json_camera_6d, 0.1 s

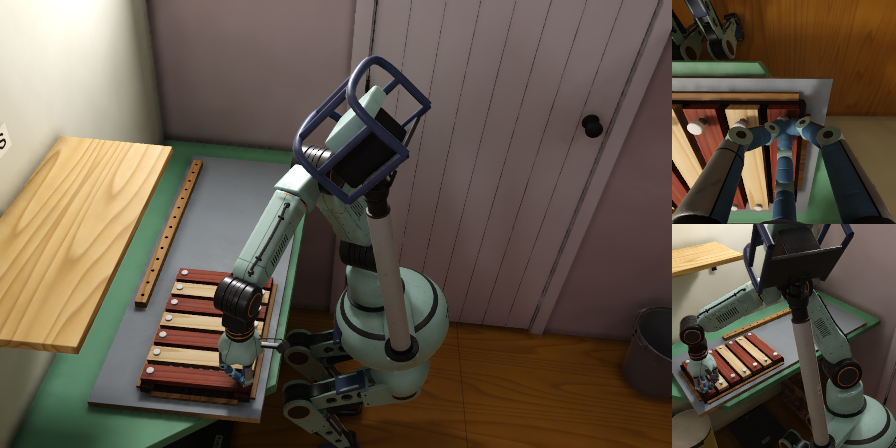R -206 334 1416, -6 76 65, -56 52 -65, 0, tips 0 -6 146, 7 5 146, -6 5 147. Base. Camera 1262, 6 -76 -65
{"arm": {"position": [-0.206, 0.334, 1.416], "rotation": [0.829, 0.404, -0.387, -0.556, 0.516, -0.652], "gripper": 0.000, "thumb": [0.000, -0.006, 0.146], "index": [0.007, 0.005, 0.146], "middle": [-0.006, 0.005, 0.147]}, "base": [0.000, 0.000, 0.000]}

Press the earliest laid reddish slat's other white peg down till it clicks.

{"arm": {"position": [-0.208, 0.344, 1.425], "rotation": [0.829, 0.404, -0.387, -0.556, 0.520, -0.649], "gripper": 0.003, "thumb": [0.000, 0.008, 0.139], "index": [-0.010, -0.006, 0.136], "middle": [0.011, -0.006, 0.135]}, "base": [0.000, 0.000, 0.000]}
